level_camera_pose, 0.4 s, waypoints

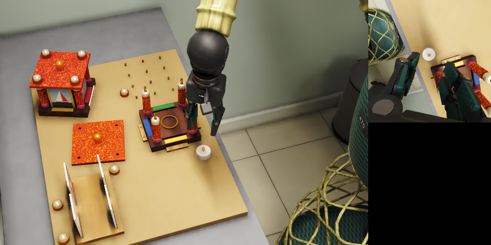R 51 924 790, 0 100 0, -95 0 31, 46. Camera 1077, 0 76 65, 100 0 0
R513731448500600500405500531046

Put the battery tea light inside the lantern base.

R513758447500600500405501531046
